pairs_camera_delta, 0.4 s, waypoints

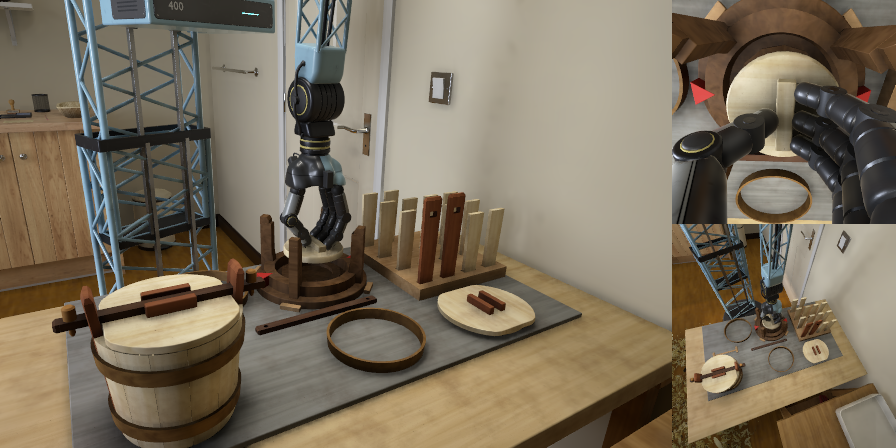R -47 25 979, -3 94 35, 87 -14 47, 12, tips 0 -18 174, 30 18 177, 0 18 177, -30 18 177. Base. Camera 471, 3 -94 -34

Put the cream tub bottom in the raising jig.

position x=+0 y=+14 z=+5 rotation rx=-0.2 ry=+0.1 rz=-0.4 grip=-12 thumb thumb_x=+0 thumb_y=+21 thumb_z=-11 index index_x=+0 index_y=-11 index_z=-4 middle middle_x=+0 middle_y=-12 middle_z=-4 ring ring_x=+0 ring_y=-12 ring_z=-4 | base forward=+0 left=+0 turn_left=+0.0
